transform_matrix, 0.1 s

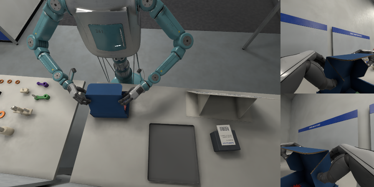R 474 -107 999, 16 80 -57, 86 16 48, 47, tips 17 16 125, 21 79 125, 4 78 125. L 478 93 1000, 14 -81 -57, -86 19 -48, 47, tips 17 -16 125, 21 -79 125, 4 -78 125. Base. Camera 834 243 1791, -44 -5 -90, -2 100 -5
right matrix: -0.478 0.863 0.164 0.474 0.572 0.164 0.804 -0.107 0.666 0.478 -0.572 0.999; gripper: 0.047; thumb: 0.017 0.016 0.125; index: 0.021 0.079 0.125; middle: 0.004 0.078 0.125
left matrix: -0.497 -0.857 0.136 0.478 -0.552 0.191 -0.812 0.093 0.670 -0.478 -0.568 1.000; gripper: 0.047; thumb: 0.017 -0.016 0.125; index: 0.021 -0.079 0.125; middle: 0.004 -0.078 0.125
base: 0.000 0.000 0.000

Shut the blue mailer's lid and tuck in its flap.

right matrix: -0.578 0.776 0.253 0.460 0.572 0.165 0.803 -0.108 0.582 0.609 -0.539 0.984; thumb: 0.017 0.015 0.124; index: 0.021 0.078 0.125; middle: 0.004 0.077 0.125
left matrix: -0.597 -0.771 0.224 0.464 -0.551 0.191 -0.812 0.094 0.583 -0.608 -0.539 0.984; gripper: 0.046; index: 0.021 -0.078 0.125
